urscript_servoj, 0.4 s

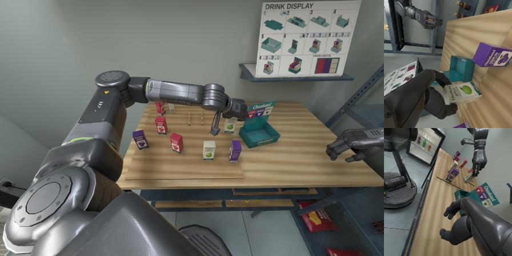R joints 85 24 -62 30 102 -103 -96, 587 -248 133, 0 -1 -100, -26 97 -1, 31, tips 15 24 124, 24 70 126, 7 70 126, -10 40 66, -22 39 60. L joints 97 49 -97 113 50 -50 3, 548 155 166, 57 29 -77, -44 90 1, 43, tips 16 -16 124, 24 -75 125, 7 -75 125, -10 -40 58, -21 -40 53. Torso joints 310. Base. Head 35 43. Camera 76 47 544, 58 41 -70, 57 -82 -2
servoj([1.4845, 0.4176, -1.0858, 0.5158, 1.7753, -1.7917, -1.6729]) # right
rq_move(172) # right
set_thumb([0.015, 0.024, 0.124]) # right
set_index([0.024, 0.070, 0.126]) # right
set_middle([0.007, 0.070, 0.126]) # right
set_ring([-0.010, 0.040, 0.066]) # right
set_little([-0.022, 0.039, 0.060]) # right
servoj([1.6918, 0.8592, -1.6917, 1.9745, 0.8786, -0.8792, 0.0504]) # left
rq_move(140) # left
set_thumb([0.016, -0.016, 0.124]) # left
set_index([0.024, -0.075, 0.125]) # left
set_middle([0.007, -0.075, 0.125]) # left
set_ring([-0.010, -0.040, 0.058]) # left
set_little([-0.021, -0.040, 0.053]) # left
set_torso([0.310])
set_base([0.000, 0.000, 0.0000])
set_head([0.6025, 0.7537])

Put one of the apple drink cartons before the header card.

servoj([1.4793, 0.4175, -1.0862, 0.5148, 1.7751, -1.7885, -1.6763]) # right
rq_move(173) # right
set_index([0.023, 0.070, 0.126]) # right
set_little([-0.021, 0.039, 0.059]) # right
servoj([1.6950, 0.5026, -1.6651, 1.6997, 0.8232, -1.0594, 0.2444]) # left
rq_move(180) # left
set_thumb([0.016, -0.030, 0.122]) # left
set_index([0.023, -0.067, 0.124]) # left
set_middle([0.006, -0.068, 0.123]) # left
set_ring([-0.011, -0.041, 0.057]) # left
set_little([-0.021, -0.040, 0.052]) # left
set_torso([0.312])
set_base([0.000, 0.000, -0.0003])
